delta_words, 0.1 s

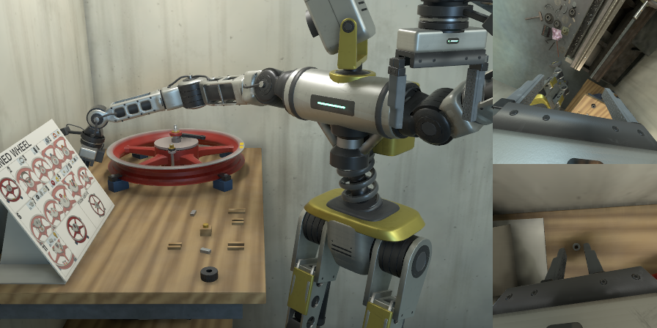R -506 563 1514, -34 94 -6, -16 0 99, 33. L 264 184 744, 0 100 0, -96 0 -29, 110. Base. Camera 616, 0 32 95, 100 1 0

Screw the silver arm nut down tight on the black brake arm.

R left 1 down 2 ccw 1 L right 0 B500500500
